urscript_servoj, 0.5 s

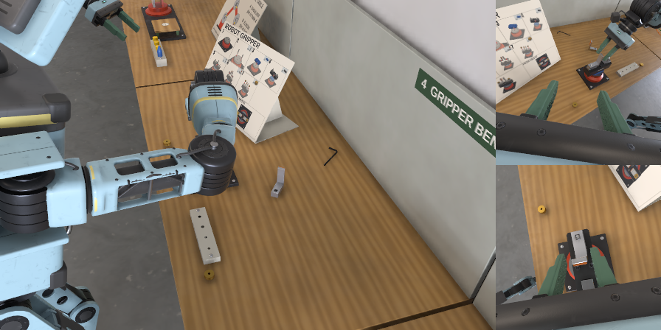R joints 93 10 -81 77 -99 66 -8, 541 78 184, 15 45 -88, 95 -30 1, 36. L joints 60 83 -27 101 -54 67 -45, 466 393 370, 44 -69 -57, -84 -54 0, 60. Torso joints 489. Base. Camera 12 -927 938, 44 64 -63, 83 -56 1
servoj([1.6311, 0.1794, -1.4206, 1.3397, -1.7195, 1.1457, -0.1416]) # right
rq_move(170) # right
servoj([1.0416, 1.4500, -0.4799, 1.7547, -0.9459, 1.1745, -0.7793]) # left
rq_move(117) # left
set_torso([0.489])
set_base([0.000, 0.000, 0.0000])

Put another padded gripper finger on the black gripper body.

servoj([1.6479, 0.1912, -1.4097, 1.3568, -1.7055, 1.1652, -0.1362]) # right
servoj([1.0418, 1.4504, -0.4799, 1.7554, -0.9465, 1.1745, -0.7784]) # left
